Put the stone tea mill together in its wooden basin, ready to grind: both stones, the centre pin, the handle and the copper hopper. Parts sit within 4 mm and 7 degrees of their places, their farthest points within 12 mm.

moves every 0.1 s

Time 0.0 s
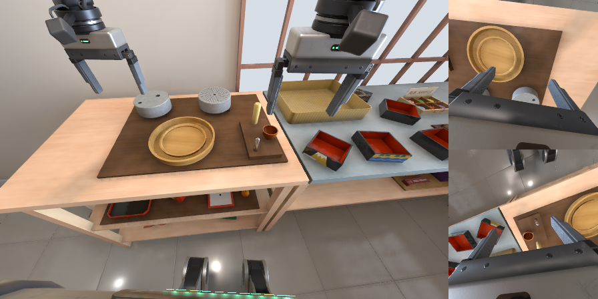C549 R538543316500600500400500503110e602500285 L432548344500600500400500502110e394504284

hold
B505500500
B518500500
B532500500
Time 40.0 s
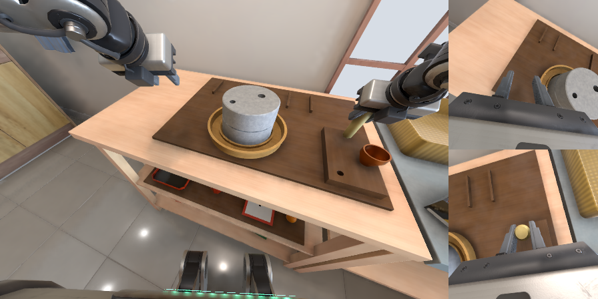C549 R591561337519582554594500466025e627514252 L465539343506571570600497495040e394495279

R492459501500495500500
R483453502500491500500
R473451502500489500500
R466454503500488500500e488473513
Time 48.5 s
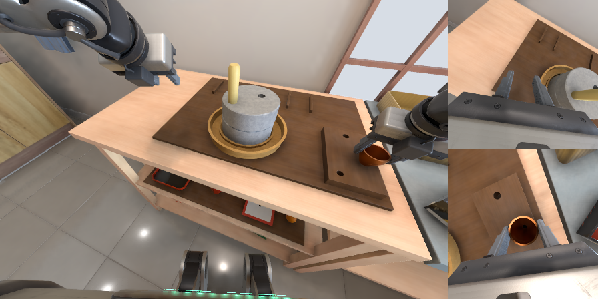C549 R590568311517594529587500450055e630522242 L464539343506571570600497495040e394495279

R491466506501494500500
R480464512500489500500
R468470519500487499500
R458478525500487500500e483462536
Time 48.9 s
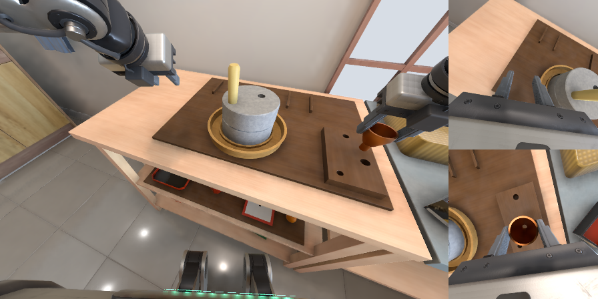C549 R583554316513594531592500462055e628513250 L464539343506571570600497495040e394495279

R454482527500487500500
R455482527500487500500
R455483526501487501500
R454483526501487501500
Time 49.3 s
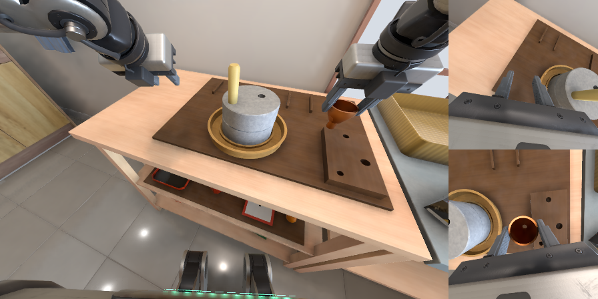C549 R563547327507594533598499480055e617499266 L465539343506571570600497495040e394495279

R454482526500487500500
R454482527500487500500e467481530
R455483527501487501500e466484527
R455482526501486501500
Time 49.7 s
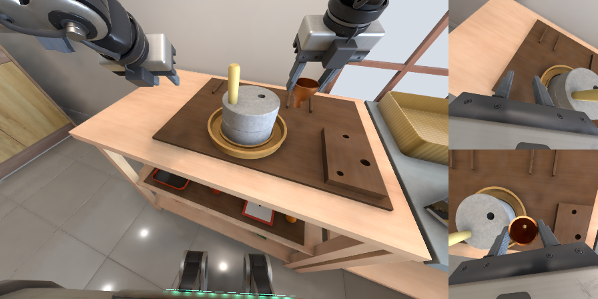C549 R545540336501594534600500497055e603492279 L465540343506571570600497495040e394495279

R455483526500486500500
R458487524500488500500
R470499517501492500500
R484511509501495500500
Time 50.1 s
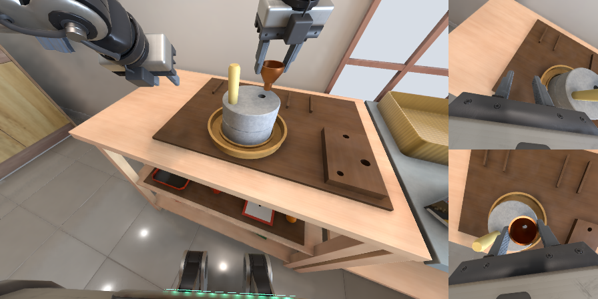C549 R526535347495594533599500517055e589490288 L465540343506571570600497495040e394495279

R495511504
hold
hold
hold
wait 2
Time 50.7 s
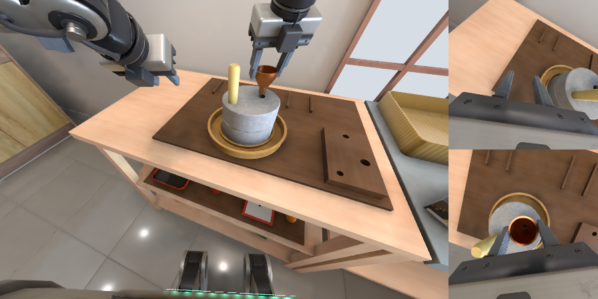C549 R524538348494594533598500519055e588491290 L465540343506571570600497495040e394495279

R500504500
R501508500500500501500
R501512500
R501513499
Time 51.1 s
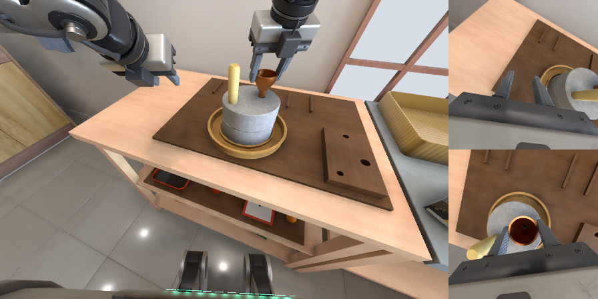C549 R525541348493594533598500519055e589492290 L464540343506571570600497495040e394495279

R500514499
R500514500
R500509500
R500503500
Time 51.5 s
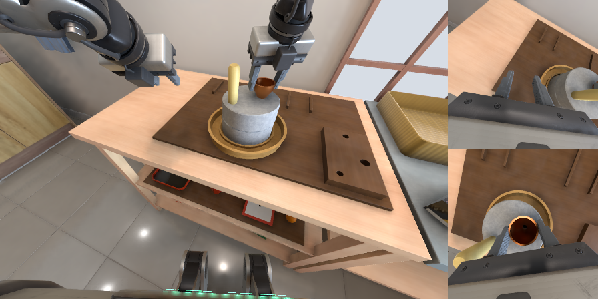C549 R525545348493594534598500519055e589494291 L464540343506571570600497495040e394495279

hold
hold
R500500500500500500500
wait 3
R500501500500500500519
R500502500
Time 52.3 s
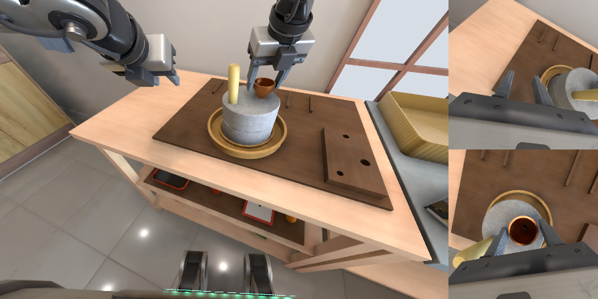C549 R525545348493594534598500519074e589494291 L464540343506571570600497495040e394495279

R500503500499500500500
hold
hold
hold
R500495499 L498499500500500500534
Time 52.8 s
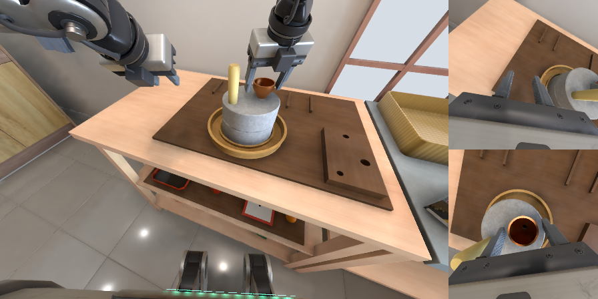C549 R525546348493594533598501519074e589495291 L465540343506571570600497495040e394495279

R501485498 L492496500
R506474495 L485492500
R518468490 L477489500
R531468486 L474487501
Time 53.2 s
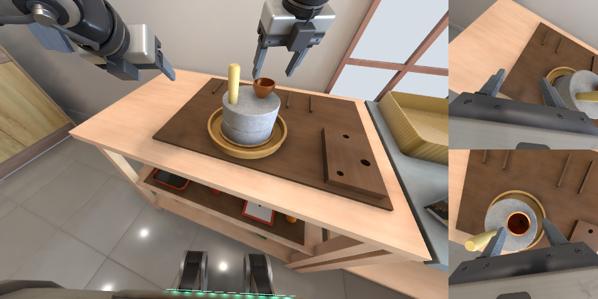C549 R530535345493594533598500519074e592492288 L457536343506571570600497495074e390497275

R541474484 L479489501
R542481484 L487493501
R534487487 L494497501
R522491491
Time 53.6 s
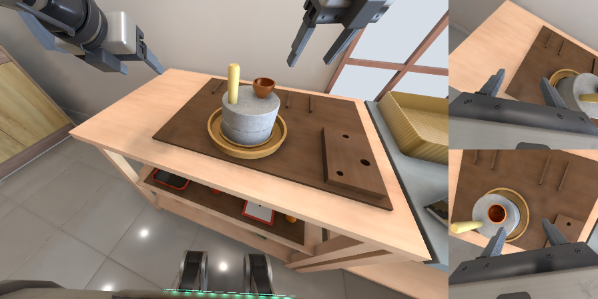C549 R546527339493594533598501519074e604492278 L452533343506571570600497495074e386500270

R510496496
hold
hold
hold
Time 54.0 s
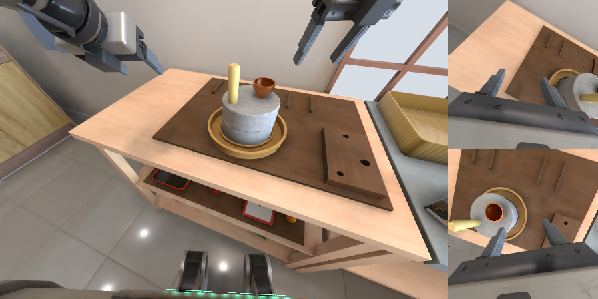C549 R547526338493594533598501519074e605493277 L452533343506571570600497495074e386500270

hold
hold
hold
hold
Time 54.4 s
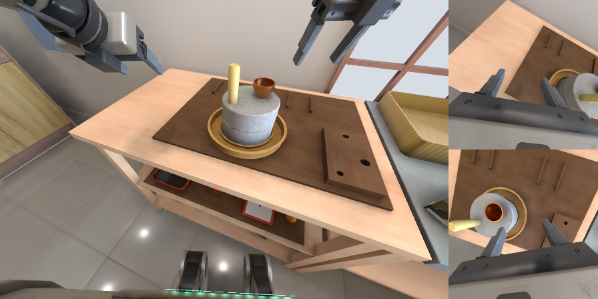C549 R547526339493594533598501519074e605493277 L452533343506571570600497495074e386499270

done
